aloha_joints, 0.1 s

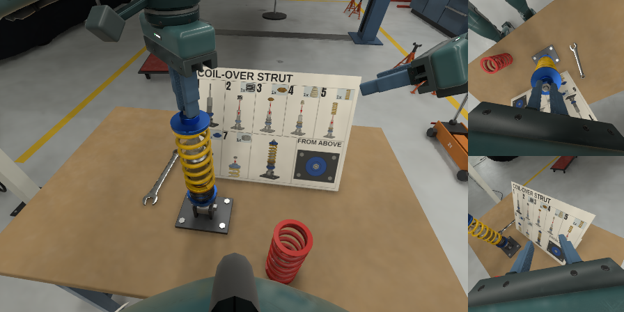R joints 48 62 -17 119 -95 78 4, 480 -248 331, 60 49 -63, 64 -77 0, 50. L joints 107 26 -81 97 -73 104 -157, 422 73 322, 0 0 -100, 78 63 0, 16. Torso joints 310. Base. Head 0 45. Camera 111 0 520, 71 0 -71, 0 -100 0
[1.862, 0.452, -1.410, 1.687, -1.268, 1.818, -2.741, 0.15, 0.829, 1.087, -0.294, 2.080, -1.654, 1.354, 0.063, 0.45, 0.310, 0.000, 0.000, 0.000, 0.002, 0.785]

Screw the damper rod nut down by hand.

[1.865, 0.449, -1.413, 1.684, -1.269, 1.824, -2.740, 0.26, 0.829, 1.087, -0.294, 2.080, -1.654, 1.354, 0.062, 0.45, 0.310, 0.000, 0.000, 0.000, 0.002, 0.785]
